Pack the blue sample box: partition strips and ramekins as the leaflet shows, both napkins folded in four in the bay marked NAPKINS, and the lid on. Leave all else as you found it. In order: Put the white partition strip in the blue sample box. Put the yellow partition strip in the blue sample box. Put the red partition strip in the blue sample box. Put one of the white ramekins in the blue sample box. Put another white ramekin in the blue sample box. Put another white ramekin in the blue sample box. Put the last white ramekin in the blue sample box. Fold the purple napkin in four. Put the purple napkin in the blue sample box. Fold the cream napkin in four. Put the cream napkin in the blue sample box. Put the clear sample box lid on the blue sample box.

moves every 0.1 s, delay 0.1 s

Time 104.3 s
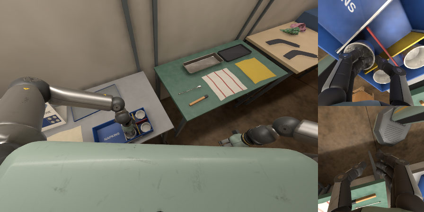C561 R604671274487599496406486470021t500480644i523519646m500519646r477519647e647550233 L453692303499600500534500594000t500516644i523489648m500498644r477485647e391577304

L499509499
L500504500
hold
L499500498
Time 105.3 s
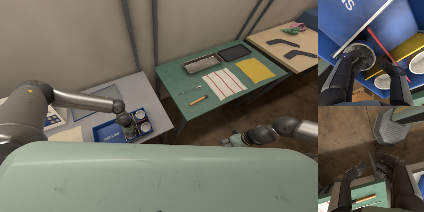C561 R604671274487599496406486470021t500480644i523519646m500519646r477519647e647550233 L453696303499600500534500594003t500518645i523489648m500498644r477484647e392580303

Lt500501500i500499500r500498500
L498499497t500503499i500497499m500496500r500496500
Lt500505499i500492499m500491501r500494500
Lt500505499i500491499m500487502r500495500
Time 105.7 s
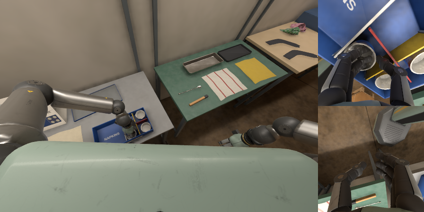C561 R604671274487599496406486470021t500480644i523519646m500519646r477519647e647550233 L453695302499600500534500594008t500521645i523487647m500495644r477482647e391580303

Lt500503500i500495500m500489502r500499500
Lt500500501m500492501r500501500
Lt500498500m500496501
Lt500497500r500501500
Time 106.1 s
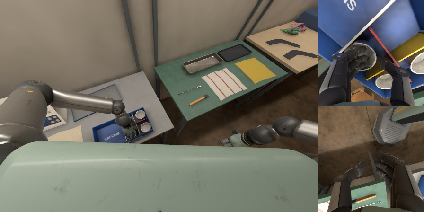C561 R604671274487599496406486470021t500480644i523519646m500519646r477519647e647550233 L453695302499600500534500594023t500523645i523480647m500482646r477480647e391580303

Lr500501500
L499500500
hold
L499500499
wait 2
R492499503500502500500t500496501i500504501m500504501r500504500 L499490499
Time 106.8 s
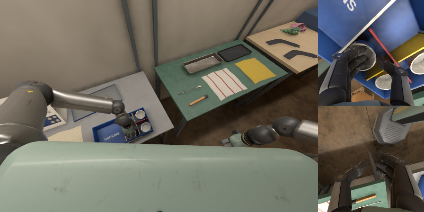C561 R604671274487599496406486470021t500480644i523519646m500519646r477519647e647550233 L453696302499600500534500594022t500521645i523480647m500481646r477481647e391580303

R482500508500504499500 L499479499
R470500514500506498500t500496500 L499469499
R461500520500508498500i500502500m500502500 L496464499
R455500523500509498500 L484467494
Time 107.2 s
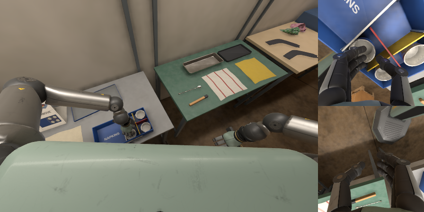C561 R595672279488599497404487477028t500476645i523522647m500522647r477523647e647555239 L453685302500600500534500594022t500521645i523480647m500481646r477481647e389576303

R453501523500510498500 L470475487e471478480
R452500522500510498500 L460483481e464480468
R453500522500510498500 L455491480e462483459
R453500523500510498500 L453494480500501500500
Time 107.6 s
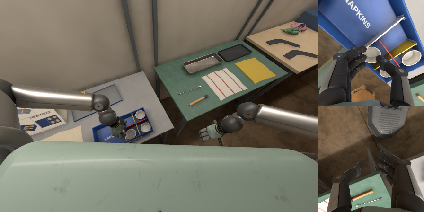C561 R575672289490600498401490491030t500475645i523523647m500523647r477523647e642569256 L440676296500600500533500594022t500521645i523480647m500481646r477481647e377567294

R453501524500511498500 L454494480
R454501523500511498500e464522551 L455494479
R454501523500510499500e460510554 L455494480
R455501523499510498500e457499556 L457494481
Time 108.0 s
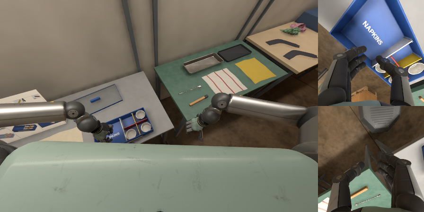C561 R555673300493600500401493507030t500475645i523523647m500523647r477523647e629582278 L420673288500600500534500594022t500521645i523480647m500481646r477481647e362560270

R456501523499510498500e453491555 L460495481
R456501523500510498500e450487550 L470496486
R456501523500510498500e448487543 L481497491500500501500
R455501523500510498500e447490536 L491498496
